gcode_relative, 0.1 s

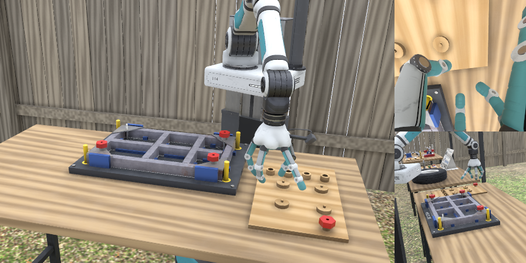R 546 391 111, 0 0 -100, 78 -62 0, 56, tips 0 -36 147, 113 -37 129, 21 29 147, -21 29 146, -112 -36 130. Base. Camera 1450 798 597, -76 -55 -35, -59 81 2

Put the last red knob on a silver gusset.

G91 G1 X-3.4 Y25.9 Z-4.4 A0.1 B0.0 C5.9 S55.3
